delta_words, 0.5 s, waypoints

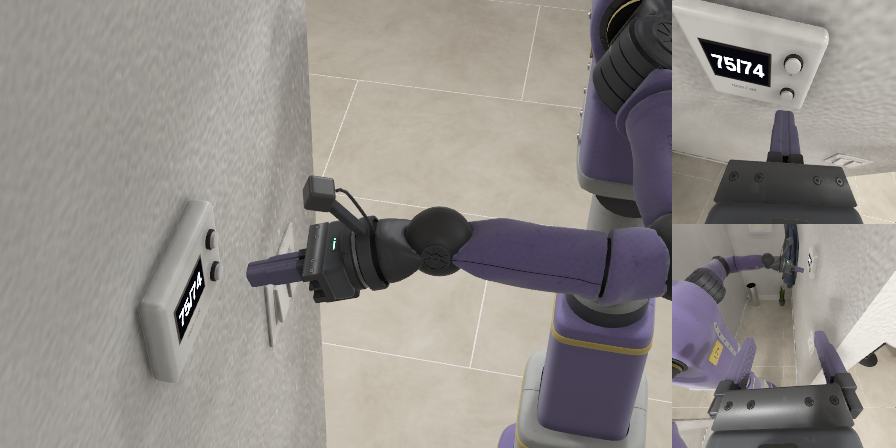R 126 615 1272, -22 27 -94, -98 -10 19, 68. L -90 790 740, -95 31 8, 9 0 100, 0. Camera 2256, -2 70 71, 100 2 0

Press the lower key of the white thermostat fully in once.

R right 1 tipaway 0 L right 50 up 1 near 12 tipaway 0 open 53
